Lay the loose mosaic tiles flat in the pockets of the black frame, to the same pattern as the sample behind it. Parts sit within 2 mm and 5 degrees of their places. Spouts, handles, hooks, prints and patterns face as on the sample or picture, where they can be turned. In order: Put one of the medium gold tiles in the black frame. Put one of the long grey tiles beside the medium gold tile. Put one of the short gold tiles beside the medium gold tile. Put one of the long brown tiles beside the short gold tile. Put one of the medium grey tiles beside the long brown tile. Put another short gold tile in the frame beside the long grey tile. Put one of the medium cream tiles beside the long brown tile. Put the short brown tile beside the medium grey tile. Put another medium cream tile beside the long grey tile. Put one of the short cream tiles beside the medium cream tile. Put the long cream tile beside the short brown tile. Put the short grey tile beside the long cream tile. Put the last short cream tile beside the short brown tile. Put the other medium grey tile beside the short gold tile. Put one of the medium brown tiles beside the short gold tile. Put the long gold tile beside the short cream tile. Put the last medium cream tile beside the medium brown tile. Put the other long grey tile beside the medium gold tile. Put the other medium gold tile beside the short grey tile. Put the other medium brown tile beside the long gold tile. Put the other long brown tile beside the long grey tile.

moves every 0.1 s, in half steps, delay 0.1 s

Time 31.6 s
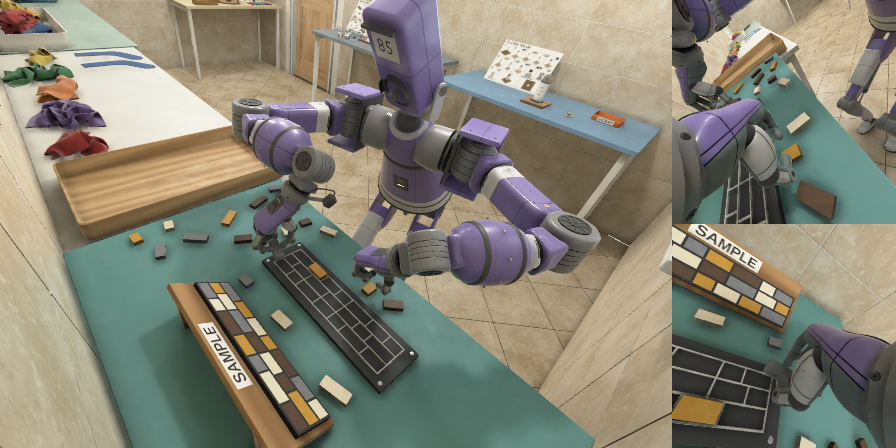C539 R481637387506600504414507450009t518529607i518562608m506545563r490542556e452590457 L535643372500600500568500427014t517474606i517432608m506457574r490460566e620596368

R556524514503476495500
R536522507502484497500
R521514505501490498500
hold
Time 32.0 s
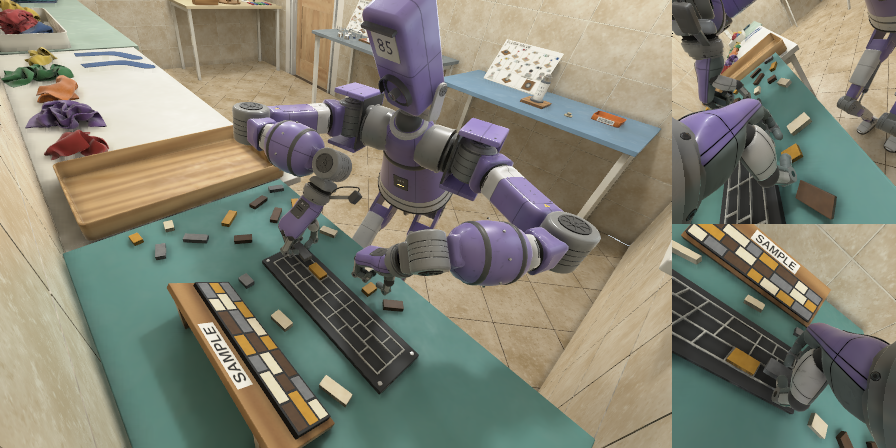C539 R494640390507600507425510434009t518529607i518562608m506545563r490542556e453592455 L535643372500600500568500427014t517474606i517432608m506457574r490460566e620596368

R503502499
hold
R500500500
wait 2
R500506500 L500510500
R499510502 L500520500
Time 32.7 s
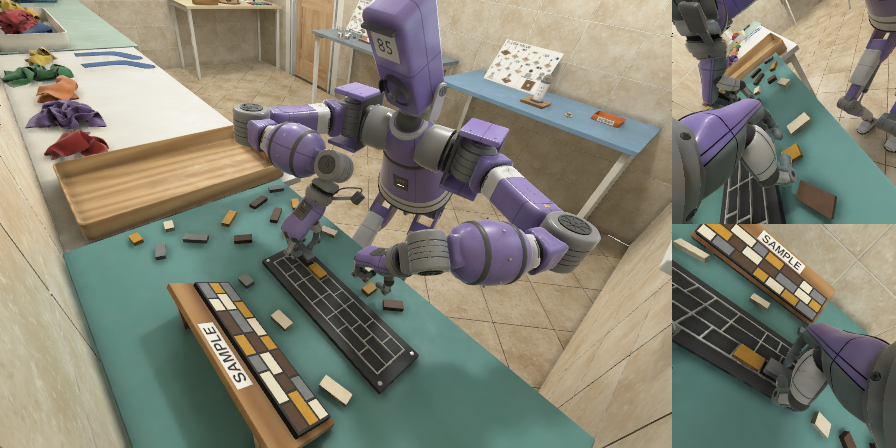C539 R495641391507599507426510433009t518529607i518562608m506545563r490542556e453593455 L535643372500600500568500427014t517474606i517432608m506457574r490460566e620596368

R499514502 L500524500
R500516500 L500522500
R500514500 L498516499
R500508500t499506497i502493496r500501500 L500510500
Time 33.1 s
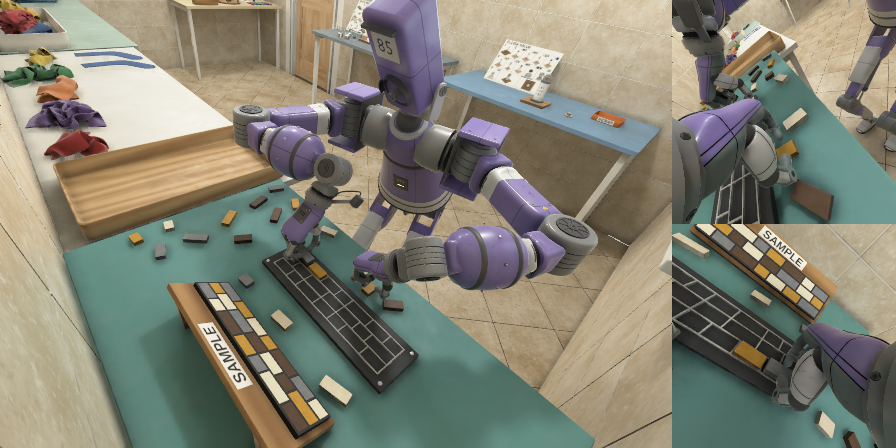C539 R495644391507599507426510433009t518529607i518562608m506545563r490542556e453594455 L535647372500600500568500427014t517474606i517432608m506457574r490460566e620598368

R501504498 L500506500
R499504497 Lt500498500i500503500
R499502494 Lt501495500i501505500
R499502494t499504498i500494497
